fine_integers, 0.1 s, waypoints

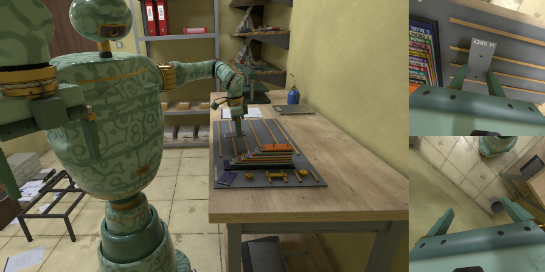R 385 -334 283, 0 0 -100, 0 100 0, 110. L 346 358 84, 10 7 -99, -53 85 0, 44. Base. Camera 753 -461 463, -53 75 -40, 82 56 -5
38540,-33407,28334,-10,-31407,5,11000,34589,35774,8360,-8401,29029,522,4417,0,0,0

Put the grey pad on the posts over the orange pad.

38569,-33442,28338,-9,-31406,3,11000,36686,35228,11262,-8586,29683,355,3507,-39,-7,-2
